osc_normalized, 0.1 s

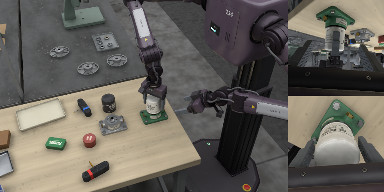R 370 -119 879, 0 -1 -100, 52 -85 1, 82. L 290 -2 932, 46 -67 -59, 82 57 0, 88. Base. Camera 859 814 1859, -32 -68 -66, -89 45 -3

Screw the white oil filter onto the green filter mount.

[0.000, 0.000, 0.000, 0.003, 0.012, 0.311, -0.50, 0.000, 0.000, 0.000, 0.000, 0.000, 0.000, -0.59, 0.000, 0.000, 0.000]
